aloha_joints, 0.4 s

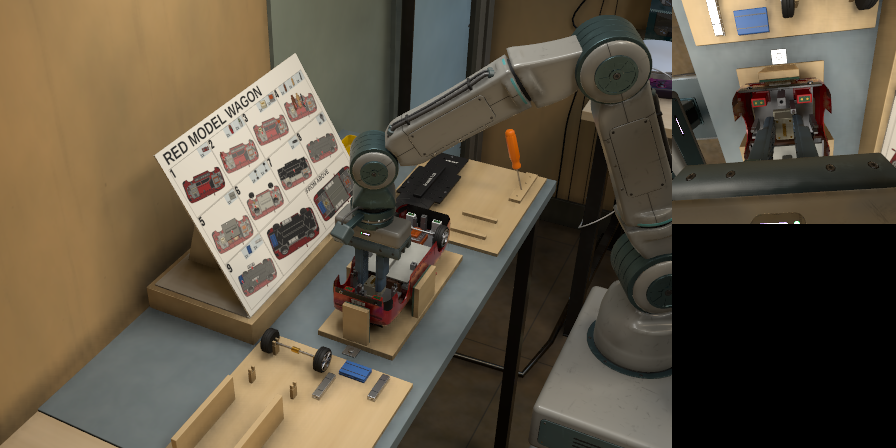R joints -31 14 -4 109 1 57 -63, 456 208 96, 1 0 -100, 100 0 1, 21. Torso joints 369. Camera -48 1219 983, 40 -72 -57, -88 -48 -2
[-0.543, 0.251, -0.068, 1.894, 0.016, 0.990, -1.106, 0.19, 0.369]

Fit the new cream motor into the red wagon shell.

[-0.542, 0.264, -0.066, 1.906, 0.017, 0.965, -1.105, 0.00, 0.369]
